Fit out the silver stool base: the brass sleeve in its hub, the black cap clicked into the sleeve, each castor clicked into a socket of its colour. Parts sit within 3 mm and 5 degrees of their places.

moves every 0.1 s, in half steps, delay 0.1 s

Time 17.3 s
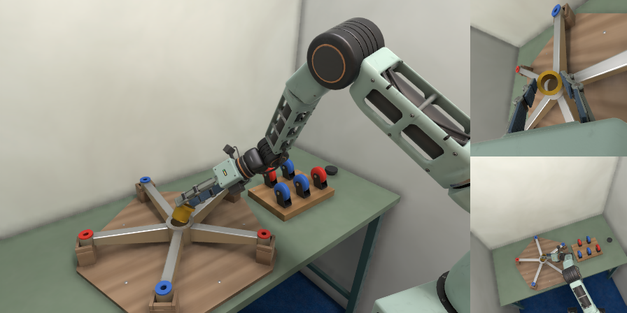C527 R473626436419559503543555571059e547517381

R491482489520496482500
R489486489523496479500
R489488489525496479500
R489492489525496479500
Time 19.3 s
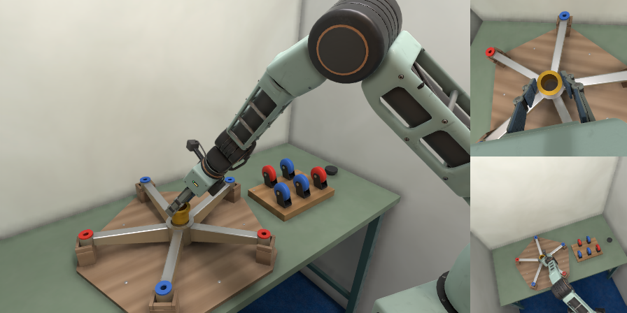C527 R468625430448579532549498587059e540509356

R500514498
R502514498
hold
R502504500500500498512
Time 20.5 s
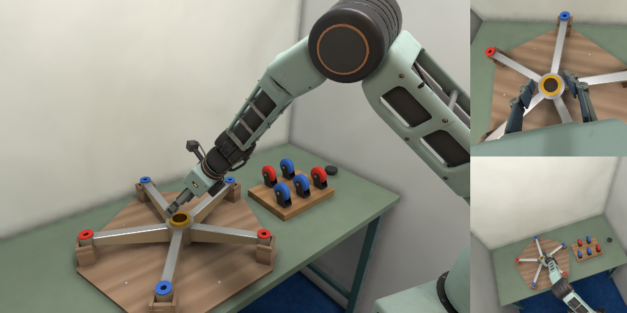C527 R468624430447579532549498587071e540508356

R498494502
hold
hold
R500500500500500500472
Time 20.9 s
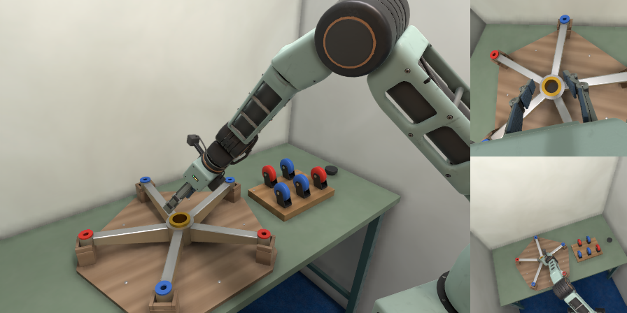C527 R468621430447579530549500587071e542507356

hold
hold
hold
hold
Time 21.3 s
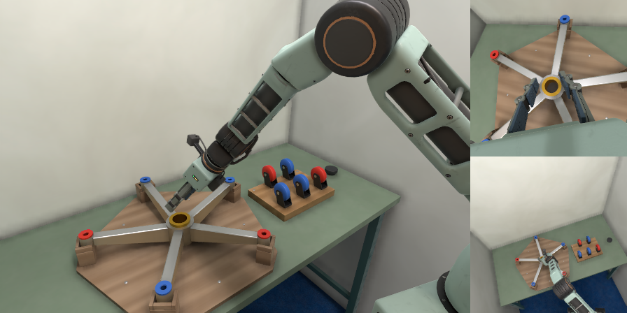C527 R468621430447579530549500587047e542507356

hold
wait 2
R500522500
R498544500
R498548500
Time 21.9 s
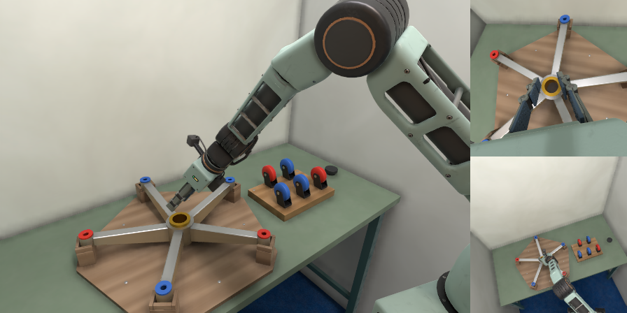C527 R468623430447579530549500587043e541508357

R498538500e478526501
R500526500
R500516498
R502512498498500500500
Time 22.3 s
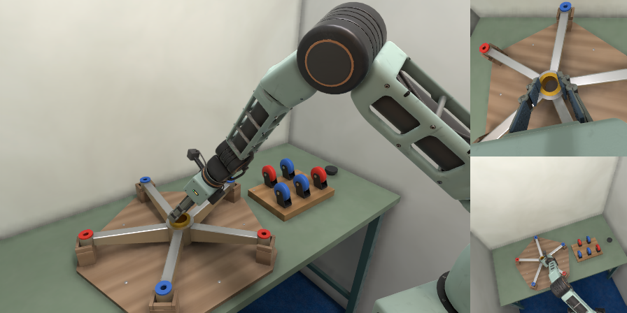C527 R467632430447579530549500587043e537513358

R502516498498500498500
R502524496499500496500
R502532496497500496500
R505544495495498493500
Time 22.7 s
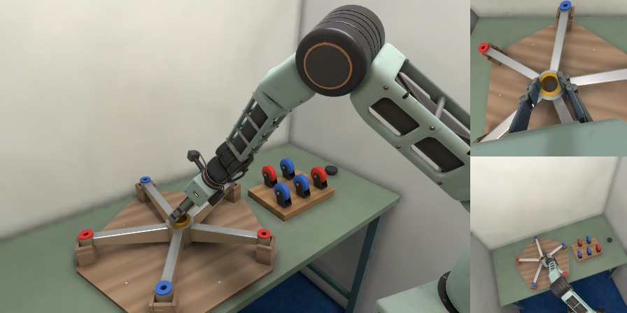C527 R467632430447579530549500587043e536514358

R505556495495498491500
R505558493
R496506503500500500500
hold
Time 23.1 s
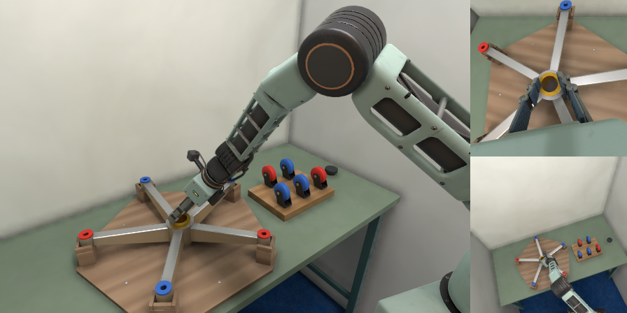C527 R467632430447579530549500587044e536514359

hold
R502506498498500498500
hold
R502504498498500498505
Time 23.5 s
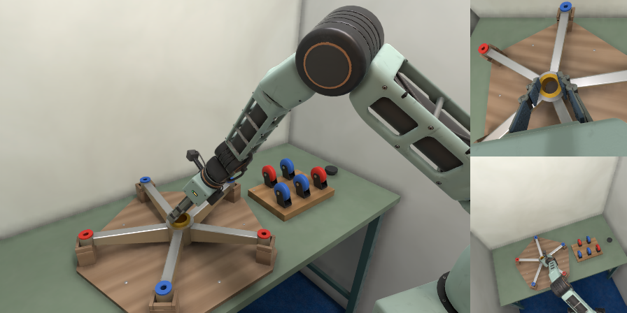C527 R467632431447579530549500587043e537514359

R502498498
R504486502
R507468507500498500500
R522456515500500500500
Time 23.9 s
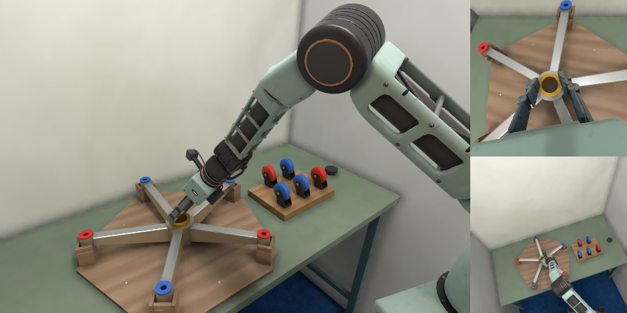C527 R467631431447580530549500587048e538513360

R544454532502504500500e529468498
R565458547502508500522e530470502
R578468554502514502500e531472510
R585480559502516502500e530478516
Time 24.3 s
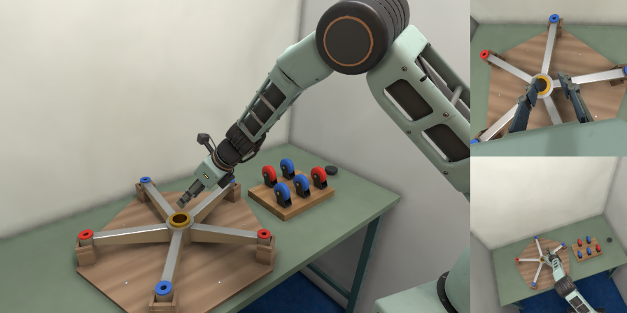C527 R476622437448579532552499586050e544506360

R589488562502516500500e526486517
R589494562504518501500e520492517
R587496562504520501500e516496516
R587500560504520501500e512500518
